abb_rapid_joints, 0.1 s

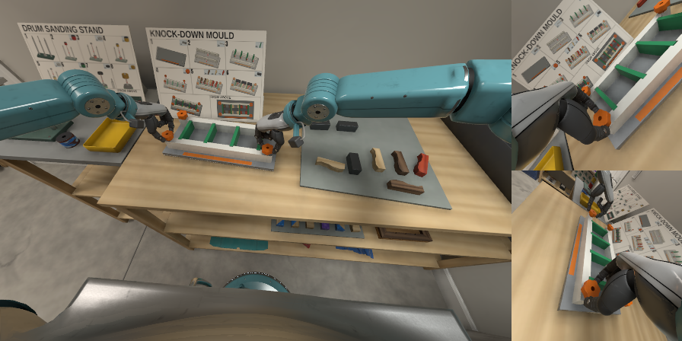R joints 108 25 -110 99 81 -38 22, 523 -7 899, 0 -1 -100, 54 84 -1, 16, tips 14 25 124, 16 68 125, 6 44 64. L joints 101 68 -101 105 68 -48 33, 557 326 899, 0 1 -100, -97 24 1, 16, tips 15 -25 124, 15 -70 125, 6 -44 64. Torso joints 248. Base. Camera 164 5 1290, 57 4 -82, 7 -100 0
T_ROB_R: MoveAbsJ [108.2,25.2,-109.9,98.6,80.8,-38.0,22.3], vmax, fine, tool0;
T_ROB_R: g_MoveTo 15.9;
T_ROB_R: Set_thumb [14.1,24.9,123.9];
T_ROB_R: Set_index [15.6,68.1,124.9];
T_ROB_R: Set_middle [6.2,43.6,64.3];
T_ROB_L: MoveAbsJ [101.1,67.7,-100.6,105.2,68.2,-48.0,32.5], vmax, fine, tool0;
T_ROB_L: g_MoveTo 16.1;
T_ROB_L: Set_thumb [14.6,-25.4,124.1];
T_ROB_L: Set_index [15.1,-69.5,125.1];
T_ROB_L: Set_middle [6.2,-43.5,64.1];
Set_torso [247.8];
Set_base [0.0,0.0,0.0];

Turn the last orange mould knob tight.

T_ROB_R: MoveAbsJ [109.8,23.5,-111.0,104.4,62.5,-45.9,56.5], vmax, fine, tool0;
T_ROB_R: g_MoveTo 1.6;
T_ROB_R: Set_thumb [19.1,41.9,119.9];
T_ROB_R: Set_index [16.6,53.1,120.9];
T_ROB_R: Set_middle [6.2,44.6,63.0];
T_ROB_L: MoveAbsJ [100.2,67.6,-99.2,98.4,89.2,-44.4,-0.6], vmax, fine, tool0;
T_ROB_L: g_MoveTo 1.6;
T_ROB_L: Set_thumb [16.9,-44.3,118.1];
T_ROB_L: Set_index [18.5,-49.2,118.9];
T_ROB_L: Set_middle [6.2,-44.3,63.2];
Set_base [0.0,0.1,0.0];
